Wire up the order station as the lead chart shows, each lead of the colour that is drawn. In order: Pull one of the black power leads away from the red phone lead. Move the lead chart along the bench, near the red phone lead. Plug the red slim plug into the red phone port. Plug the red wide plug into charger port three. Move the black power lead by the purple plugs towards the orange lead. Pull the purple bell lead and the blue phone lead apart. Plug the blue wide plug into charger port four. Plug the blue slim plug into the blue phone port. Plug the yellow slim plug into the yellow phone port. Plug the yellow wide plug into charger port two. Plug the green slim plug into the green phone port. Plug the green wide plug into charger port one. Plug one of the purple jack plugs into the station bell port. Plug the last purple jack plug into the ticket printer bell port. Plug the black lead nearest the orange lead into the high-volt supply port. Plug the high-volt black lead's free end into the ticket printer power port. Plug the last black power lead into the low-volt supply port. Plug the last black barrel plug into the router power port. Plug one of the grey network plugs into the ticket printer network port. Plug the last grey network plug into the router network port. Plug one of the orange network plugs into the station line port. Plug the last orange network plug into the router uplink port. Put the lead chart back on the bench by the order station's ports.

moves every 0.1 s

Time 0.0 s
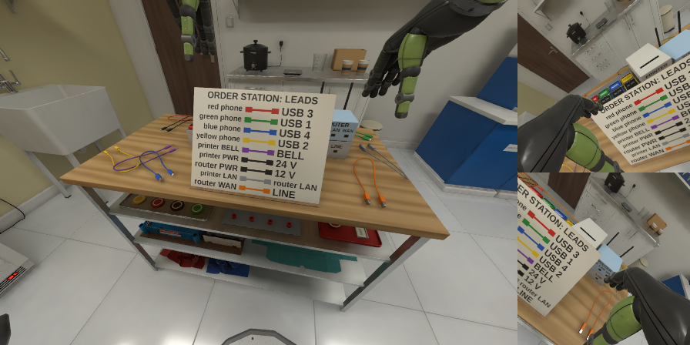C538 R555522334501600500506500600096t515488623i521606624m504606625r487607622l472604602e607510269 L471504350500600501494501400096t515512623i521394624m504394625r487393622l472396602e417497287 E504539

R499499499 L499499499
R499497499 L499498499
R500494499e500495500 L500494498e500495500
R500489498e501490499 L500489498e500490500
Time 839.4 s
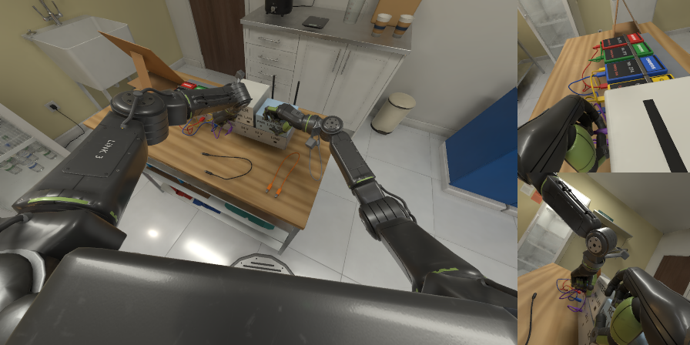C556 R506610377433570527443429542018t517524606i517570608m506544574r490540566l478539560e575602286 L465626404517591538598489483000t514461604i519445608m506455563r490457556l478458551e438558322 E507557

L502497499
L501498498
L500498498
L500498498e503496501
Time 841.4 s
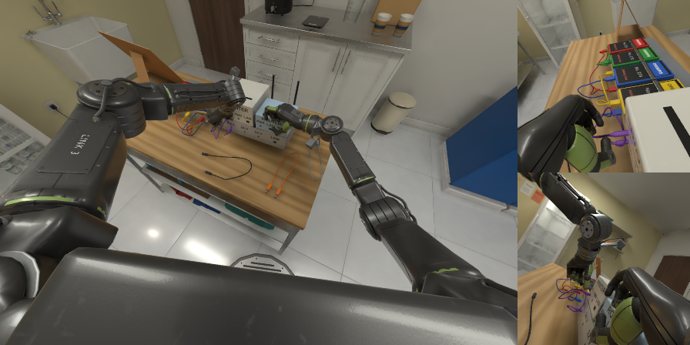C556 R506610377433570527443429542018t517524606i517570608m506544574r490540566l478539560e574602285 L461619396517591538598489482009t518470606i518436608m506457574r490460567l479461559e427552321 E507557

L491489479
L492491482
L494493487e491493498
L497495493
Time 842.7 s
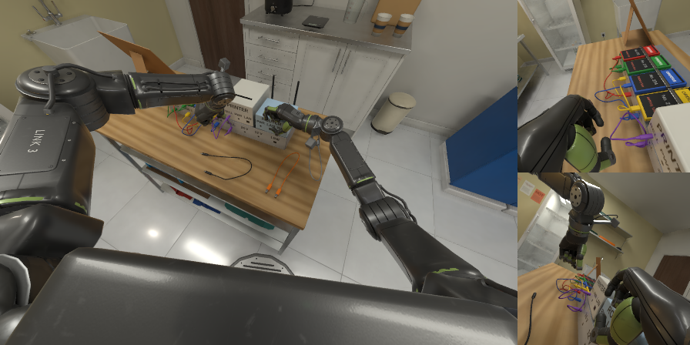C556 R506610377434570527443430542016t517525606i517569608m506544574r490540566l478539560e575602285 L456607385518591537598489481009t518470606i518436608m506457574r490460567l479461559e413543316 E507557

R495499494495506498500e511498497 L486481476496508496500e470487484
R492499490492509497500t500503499i501496498r500500499l500500499e516497496 L481487471494512494500
R490499487491512495500t500501500i500499500r500501500l501500500 L477492466493515493500
R488500485490513495500t500502499i501495498m500500499r500500499l501500499 L474495462494517493500
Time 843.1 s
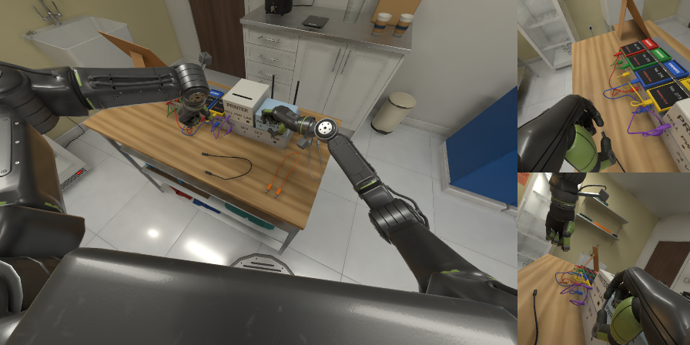C556 R503611373442576528446438556009t517530606i518564607m506544574r490540565l479539559e581601283 L448602373530592527592479467009t518470606i518436608m506457574r490460567l479461559e396539306 E507557

R487500485489513495500t500499501i499501501m500500501r500500501l501500500 L473497461495519493500
R486502486488514495500i500501501m500500501 L473498461497519495500
R485504488488515495500m500500501l500500501 L474497461500519496500
R484507491488515495500 L475497460503518498500
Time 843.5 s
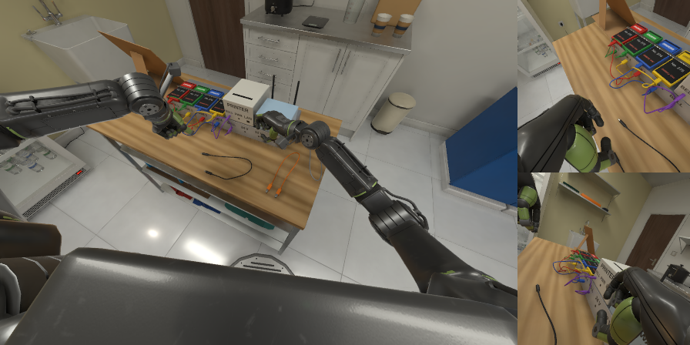C556 R497612368453585525455453576009t517530607i518564608m506544574r490540566l479539559e580603283 L437601355543589513577471443009t518470606i518436608m506457574r490460567l479461559e377542285 E507557

R483509493488515495500 L475497459504518501500
R482511495489515495500 L476497459505519504500
R480514497489515494500 L476497460506519506500
R477517498488514494500 L477497460507519508500
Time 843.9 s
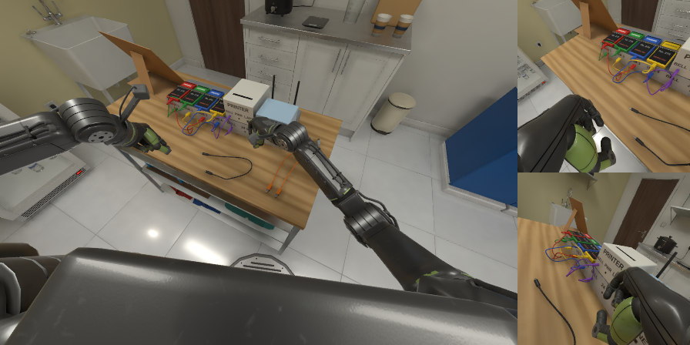C556 R490618366465592519471470591010t517529607i518564608m506544574r490540566l479539560e565607284 L426600338541591508559480422009t518470606i518436608m506457574r490460567l479461559e367548259 E507557

R476518499488514494500e461495509 L478497461507519509500e494514437
R476519499489514494500e469488514 L481497465506517510500e500514443
R477519500490513495500e474482518 L485497471505515510500
R481518501491511495500e477482517 L489498478504512508500
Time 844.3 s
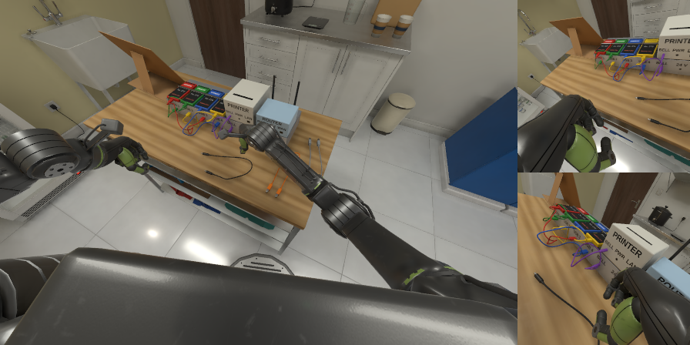C556 R479627366476597509490488599010t517529607i518564608m506544574r490540566l479539560e551603290 L417599323529595508539496408009t518470606i518436608m506457574r490460567l479461559e367553234 E507557

R484516501493509496500e480483514 L493499485503508506500
R487516501494507497500e482485511 L497499492
R489515501496505498500e486487508 L500498497500501501500
R491516501497504499500e489489507
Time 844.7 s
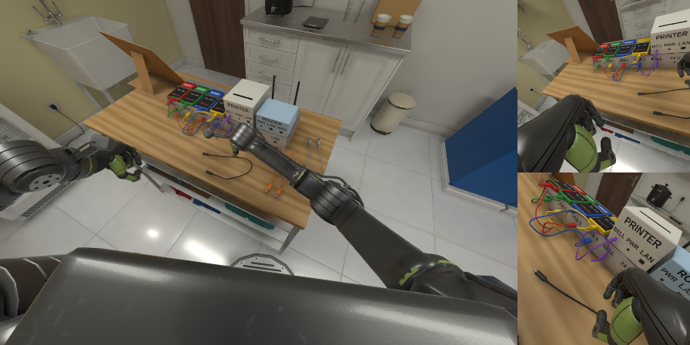C556 R473635367482598503501497600010t517529607i518564608m506544574r490540566l479539560e544596294 L414599319524597509532500405009t518470606i518436608m506457574r490460567l479461559e368554227 E507557

R493516501498503499500e490490506
R495515501499502499500e491490505
R495512501499502500500e492491504
R497507500e494494503
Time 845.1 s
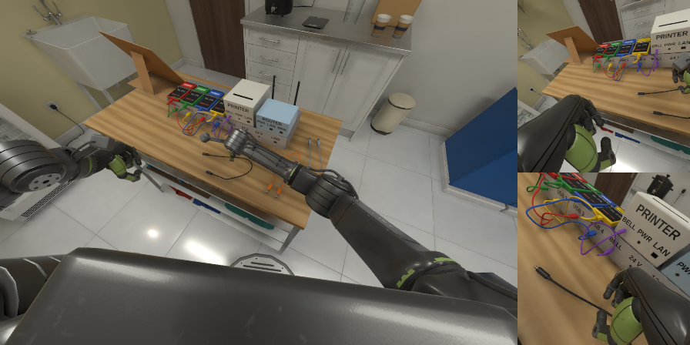C556 R471642367483598501505500600010t517529607i518564608m506544574r490540566l479539560e540592296 L414599319524597508533500405009t518470606i518436608m506457574r490460567l479461559e368554227 E507557

R500502499e497498501
hold
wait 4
L502499499
hold
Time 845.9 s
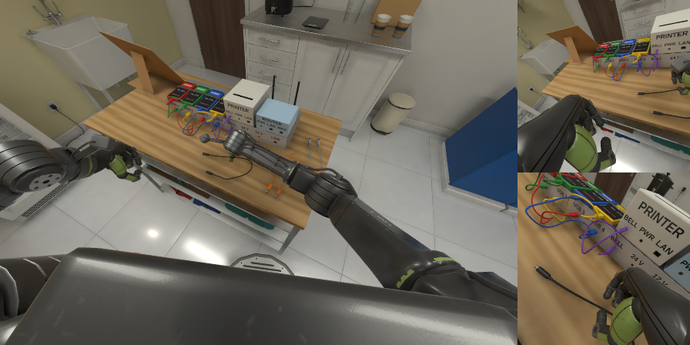C556 R470643368483598501505500600010t517529607i518564608m506544574r490540566l479539560e540592297 L415599319525597508533500405009t518470606i518436608m506457574r490460567l479461559e368554227 E507557

hold
hold
R501506501e497497502
R502513503e496495503
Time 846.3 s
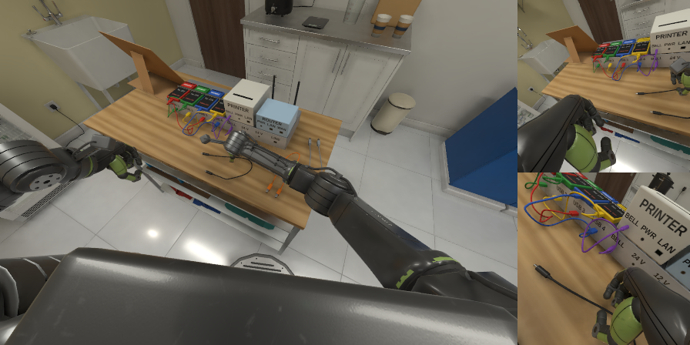C556 R471645368483599501505500600010t517529607i518564608m506544574r490540566l479539560e540591297 L415599319524597508533500405009t518470606i518436608m506457574r490460567l479461559e368554228 E507557

R502514503e495495503
R501511501e495496502
R500509499e496498501
R501508499e496498500
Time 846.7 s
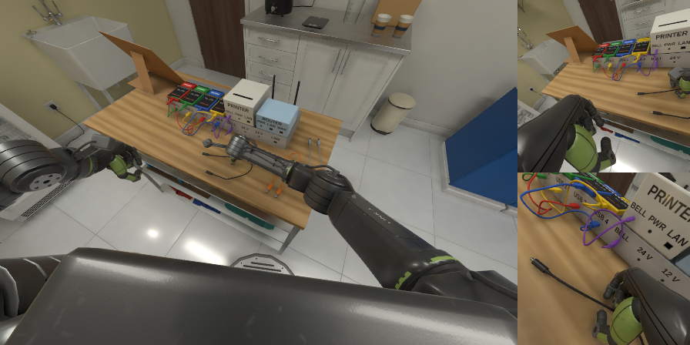C556 R471650369483598501505500600009t517529606i518564608m506544574r490540566l479539560e539590298 L415599319524597508533500405009t518470606i518436608m506457574r490460567l479461559e368554227 E507557

R501504499
hold
hold
Ri499501500
Rt500505500i500495500
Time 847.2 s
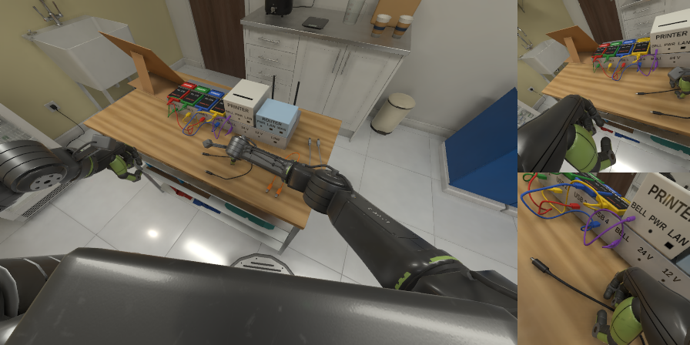C556 R470650369482598501505500600009t517530606i518564607m506544574r490540566l479539560e538589298 L415600320525597508533500405009t518470606i518436608m506457574r490460567l479461559e368554228 E507557

hold
hold
Ri500496500
Ri500496501
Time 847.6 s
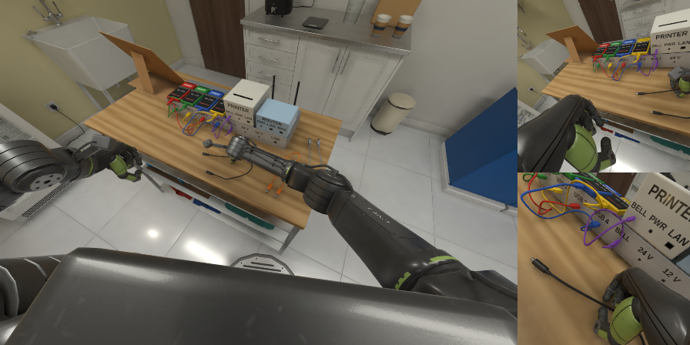C556 R470650369482598501505500600002t517534606i518559607m506544574r490540566l479539560e538589298 L415600320525597508533500405009t518470606i518436608m506457574r490460567l479461559e368554228 E507557

Rt500502501i500496501
Rt500503501i500496501
Ri501495500
Rt500503500i501495500
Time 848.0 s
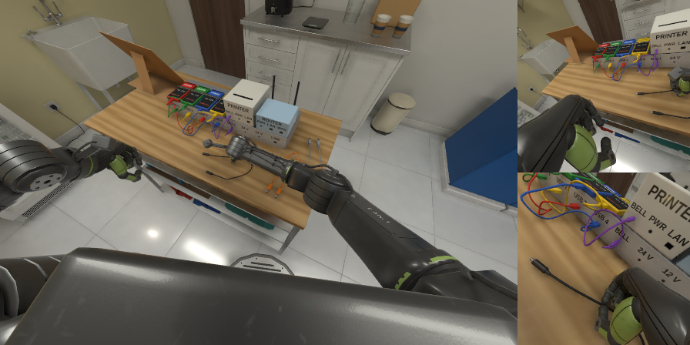C556 R470650369482598501505500600000t518537606i519553608m506543574r490540566l479539560e538589298 L415600319524597508533500405009t518470606i518436608m506457574r490460567l479461559e368554228 E507557

Ri501495499
Rt500502500i500496499
Rt500503500i500496499
Rt500499500i500499500
R502503498t501503498i501496498m500500499r500500499l500500499
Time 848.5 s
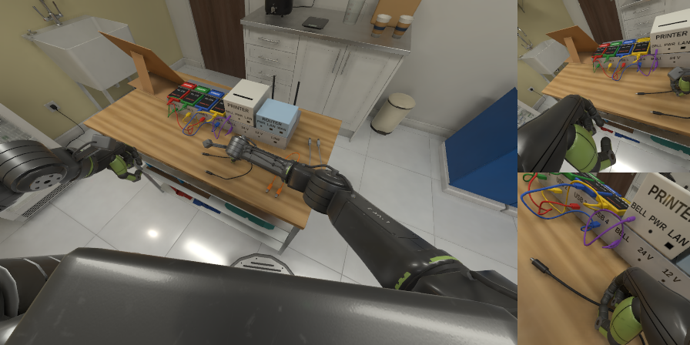C556 R470650369482598501505500600000t518538606i519551608m506543574r490540566l479539560e538589298 L415599320524597508533500405009t518470606i518436608m506457574r490460567l479461559e368554228 E507557

Rt501507496i502493495m500500497r500500497l500500497
Rt501510496i502491495l501500497
Rm500500497r500500497
Rm500500497r500500497l501501497
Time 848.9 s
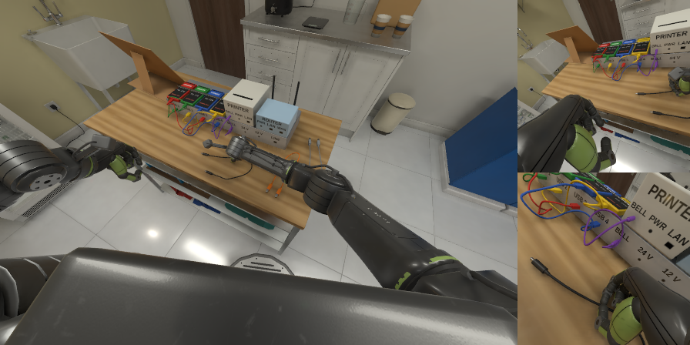C556 R470650369482598501505500600000t518538606i519551607m506544571r490540563l479539557e538589298 L415599320524597508533500405009t518470606i518436608m506457574r490460567l479461559e368554228 E507557

Rm500500497
Rt501509495m500500497r500500497l500500498
Rm500500497r500500497l500500498
R502502498m500500497l500500498
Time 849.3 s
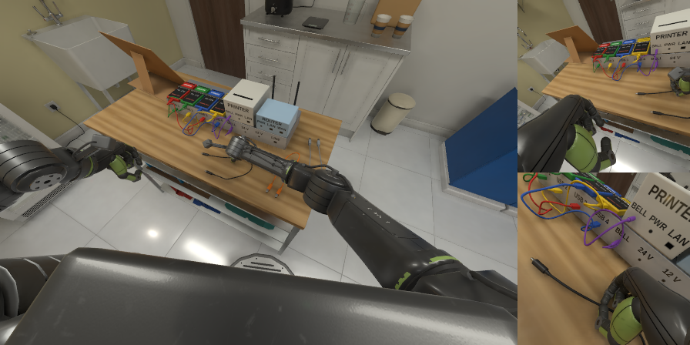C556 R470650369482598501505500600000t518538606i519551608m506544567r490540560l479540554e538589298 L415600319525597508533500405009t518470606i518436608m506457574r490460567l479461559e368554228 E507557

R502499498m500500497r500501497l500501498
R502496498m500500497l500501498e502495504
R502492499m500501498e503492506
R501490499t501508496i502492495m500501498r500501499l500501499e502492505
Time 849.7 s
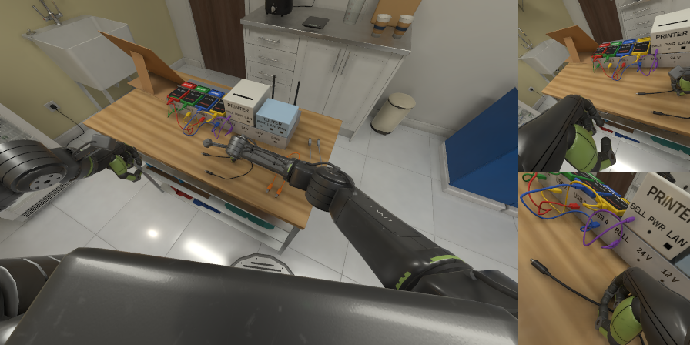C556 R471649369483598501505500600000t517538606i519551608m507544564r490541557l478541552e540588299 L415599319525597508533500405009t518470606i518436608m506457574r490460567l479461559e368554227 E507557

R500489499t501505498i501495497e501492505
R501488499r499502499e502492505
R501482499e504488507
R501478498m500500501e505487508
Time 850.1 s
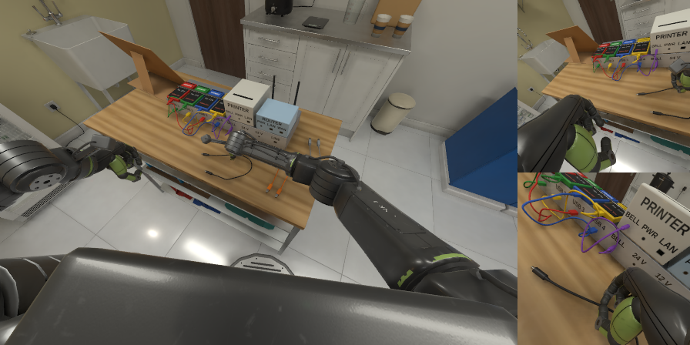C556 R471644369483598501505500600000t518538606i519551608m507545563r490542556l478542551e542584302 L415599319525597508533500405009t518470606i518436608m506457574r490460567l479461559e368554227 E507557

R501478499
R501482499
R501489499
hold
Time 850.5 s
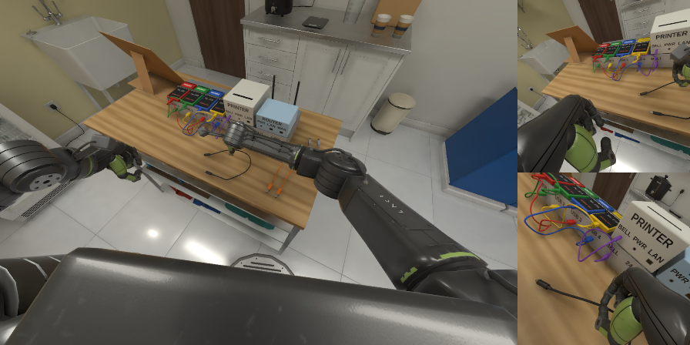C556 R471637369483598501505500600000t517538606i519551608m507545563r490543556l478542551e544581304 L415599319524597508533500405009t518470606i518436608m506457574r490460567l479461559e368554227 E507557

Rr500500501
hold
hold
hold
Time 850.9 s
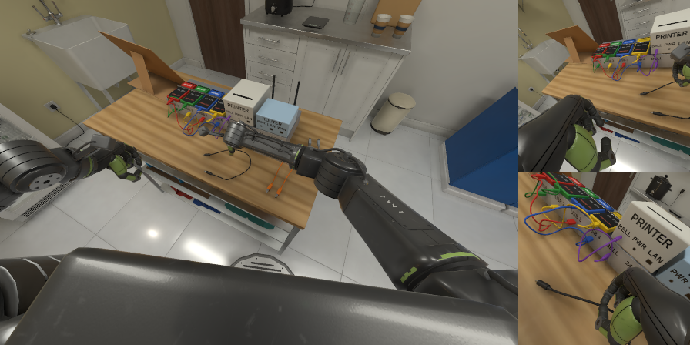C556 R471637369483598501505500600000t517538606i519551608m507545563r490542557l478542551e544581304 L415599319525597508533500405009t518470606i518436608m506457574r490460567l479461559e368554227 E507557

hold
hold
hold
hold
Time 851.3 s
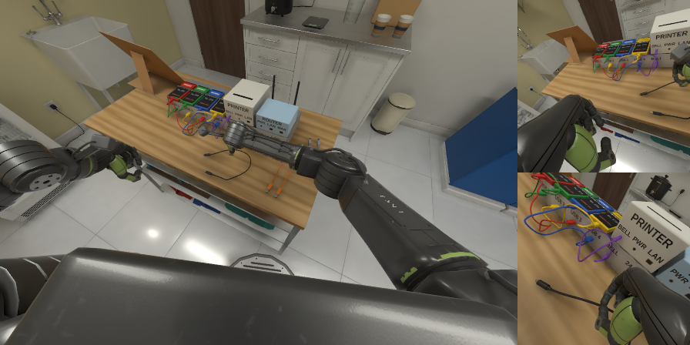C556 R471637369483598501505500600000t517538606i519551608m507545563r490542557l478542551e544581304 L415599319525597508533500405009t518470606i518436608m506457574r490460567l479461559e368554227 E507557

hold
hold
hold
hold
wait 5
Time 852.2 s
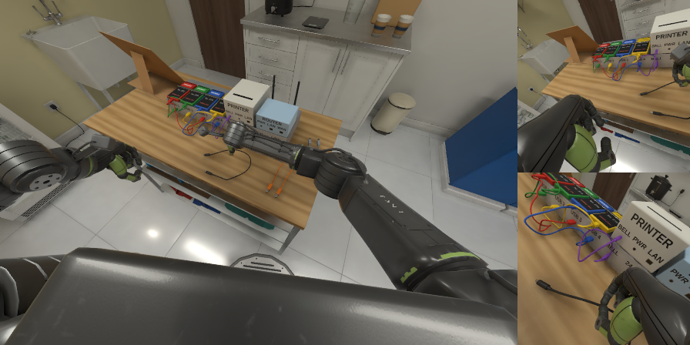C556 R471637369483598501505500600000t517538606i519551608m507545563r490542557l478542551e544581304 L415599319525597508533500405009t518470606i518436608m506457574r490460567l479461559e368554227 E507557

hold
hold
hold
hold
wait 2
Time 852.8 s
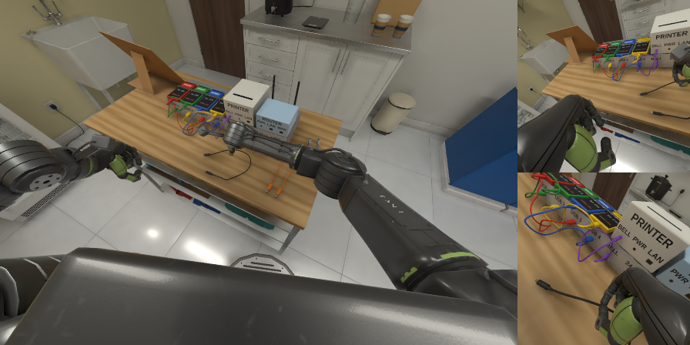C556 R471637369483598501505500600000t517538606i519551608m507545563r490542557l478542551e544581304 L415599319525597508533500405009t518470606i518436608m506457574r490460567l479461559e368554227 E507557

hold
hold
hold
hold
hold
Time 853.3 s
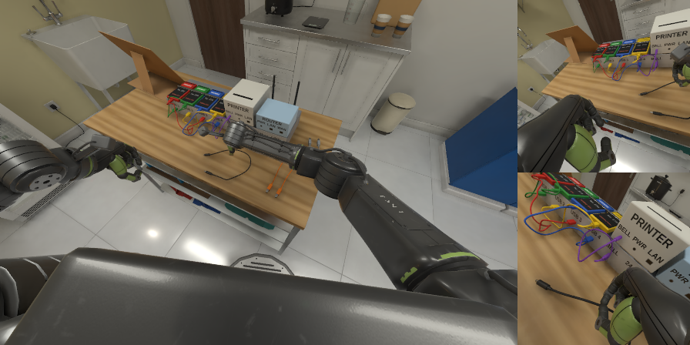C556 R471637369483598501505500600000t517538606i519551608m507545563r490542557l478542551e544581304 L415599319525597508533500405009t518470606i518436608m506457574r490460567l479461559e368554227 E507557

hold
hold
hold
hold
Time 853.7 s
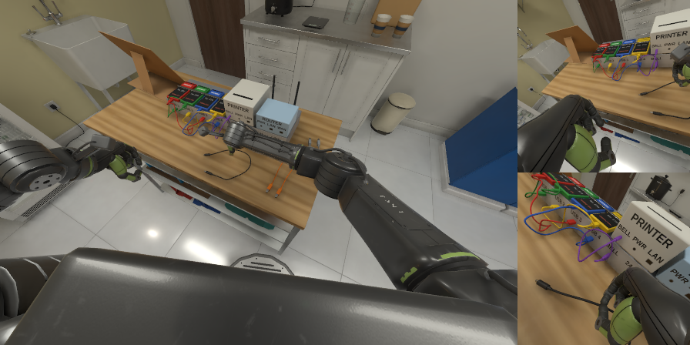C556 R471637369483598501505500600000t517538606i519551608m507545563r490542557l478542551e544581304 L415599319525597508533500405009t518470606i518436608m506457574r490460567l479461559e368554227 E507557

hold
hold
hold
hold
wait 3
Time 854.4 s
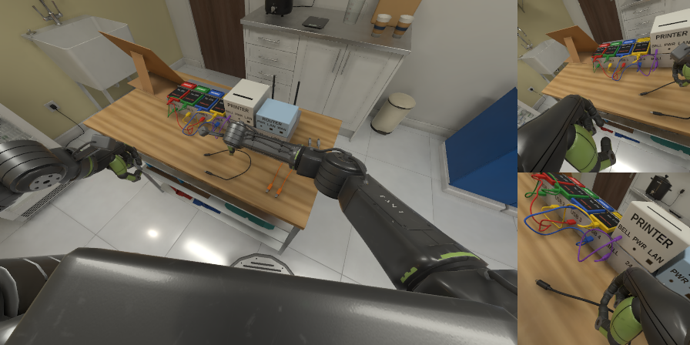C556 R471637369483598501505500600000t517538606i519551608m507545563r490542557l478542551e544581304 L415599319525597508533500405009t518470606i518436608m506457574r490460567l479461559e368554227 E507557

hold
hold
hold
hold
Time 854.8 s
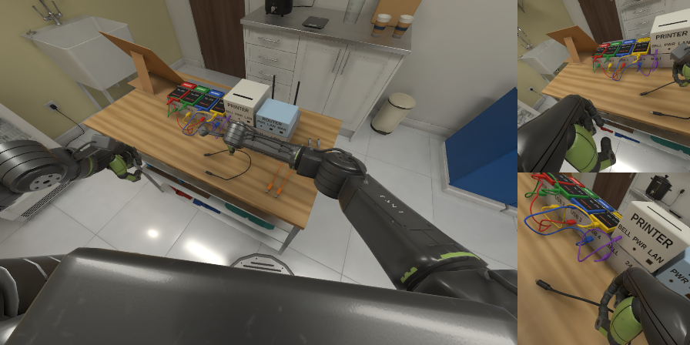C556 R471637369483598501505500600000t517538606i519551608m507545563r490542557l478542551e544581304 L415599319525597508533500405009t518470606i518436608m506457574r490460567l479461559e368554227 E507557

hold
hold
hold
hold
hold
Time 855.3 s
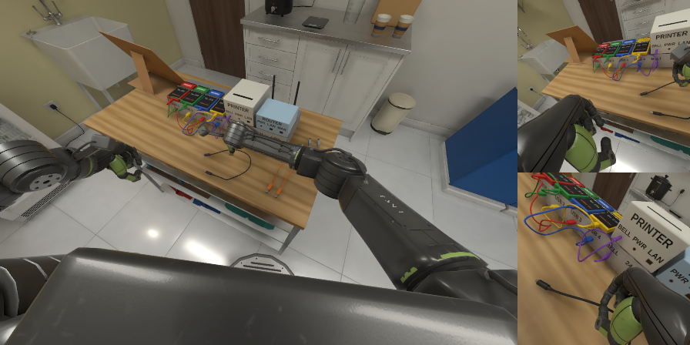C556 R471637369483598501505500600000t517538606i519551608m507545563r490542557l478542551e544581304 L415599319525597508533500405009t518470606i518436608m506457574r490460567l479461559e368554227 E507557

R501490498500498500500
R502480498500497500500e506488506
R503472497500496500500e510479510
R503469496500495500500e511479509
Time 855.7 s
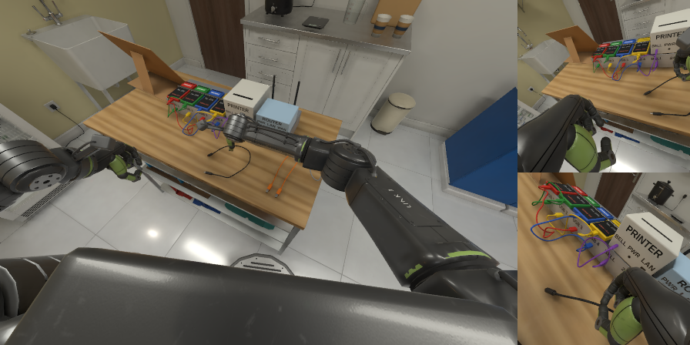C556 R471628368483599500500500600000t517538606i519551608m507545563r490542557l478542551e547576306 L415599319525597508533500405009t518470606i518436608m506457574r490460567l479461559e368554227 E507557

R503464496500494500500
R502461496500493500500e511477507
R503461496500493500500e511471508
R503461496500493500500e508473507
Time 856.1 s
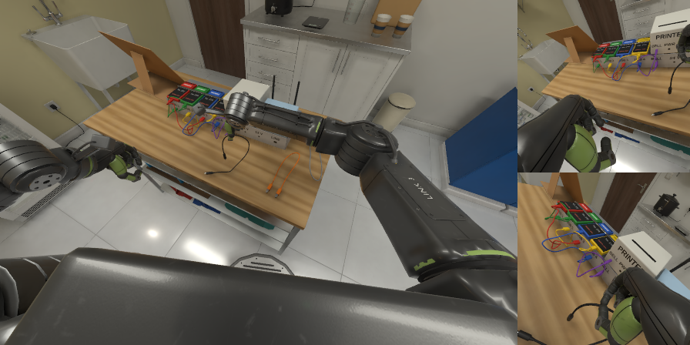C556 R472612367483599499490500600000t517538606i519551608m507545563r490542557l478542551e552566309 L415599319525597508533500405009t518470606i518436608m506457574r490460567l479461559e368554227 E507557

R504461495500493500500e509475505
R503461494500492500500e510470504
R505461494500491500500e511470503
R506461492500489500500
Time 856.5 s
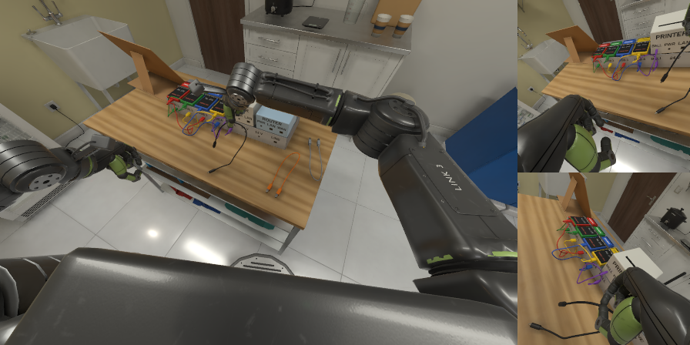C556 R474596365483599497478500598000t517538606i519551608m507545563r490542557l478542551e557553311 L415599319525597508533500405009t518470606i518436608m506457574r490460567l479461559e368554227 E507557

R508460490500486500500
R508460488500483501500
R509461487500482501500
R510462486500481500500
